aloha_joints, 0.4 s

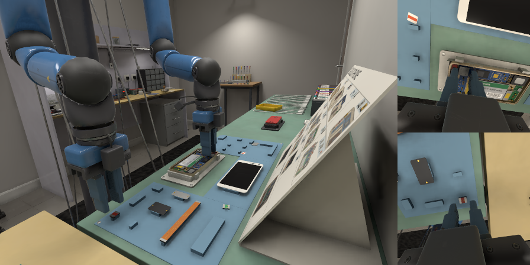R joints 13 -15 99 0 -84 -13, 330 -275 40, 0 0 -100, 0 -100 0, 23. L joints -30 1 83 0 -84 30, 385 37 38, 0 0 -100, 0 -100 0, 22. Torso joints 831. Base. Camera 666 -489 282, -49 82 -30, 86 50 -4
[-0.530, 0.011, 1.455, 0.001, -1.466, 0.530, 0.23, 0.232, -0.253, 1.722, 0.000, -1.469, -0.230, 0.24, 0.831, 0.000, 0.000, 0.000]

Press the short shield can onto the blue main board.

[-0.484, 0.100, 1.349, 0.083, -1.606, 0.478, 0.00, 0.232, -0.253, 1.722, 0.000, -1.469, -0.230, 0.24, 0.831, 0.000, 0.000, 0.000]
